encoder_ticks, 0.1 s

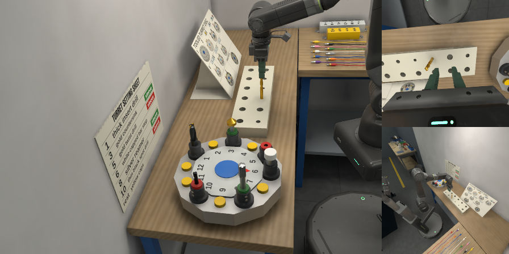R joints 26 21 89 1 71 -4, 415 -247 204, 0 1 -100, 38 92 1, 30. Torso joints 454. Base. Camera 781 919 895, -5 -80 -60, -98 16 -13
2349,2282,3058,2055,2853,2001,30,454,0,0,2048

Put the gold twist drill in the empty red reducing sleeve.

2410,2313,3034,2050,2845,1941,30,454,0,0,2048
